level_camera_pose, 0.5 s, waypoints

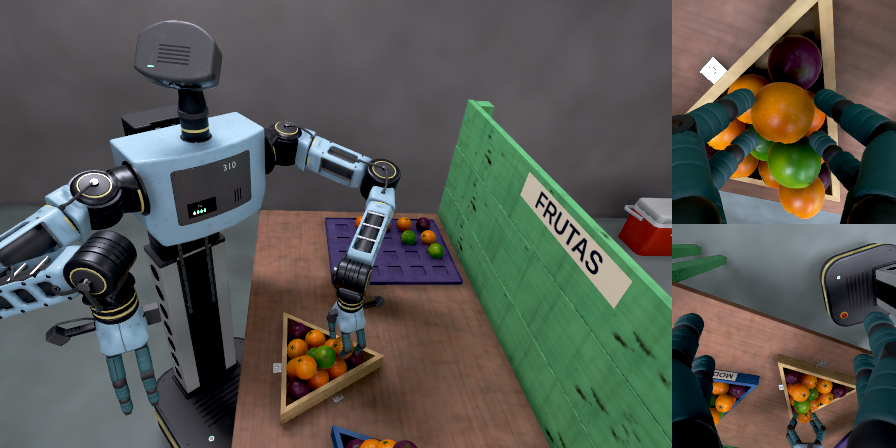R -276 604 411, 0 100 0, -44 0 90, 112, tips 19 -66 131, 19 66 131, -19 66 131, -19 -66 131. L 88 827 659, 0 100 0, 39 0 -92, 42, tips 19 29 131, 19 -29 131, -19 -29 131, -19 29 131. Base. Camera 928, 5 58 81, 100 -8 0
R431651353500600500456500590112t500500500i500500500m500500500r500500500 L522707415500600500539500408042t500500500i500500500m500500500r500500500 B500500500

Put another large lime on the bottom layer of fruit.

L534693432503600500552498415053t500505500i500494500m500494500r500506500 B501500500
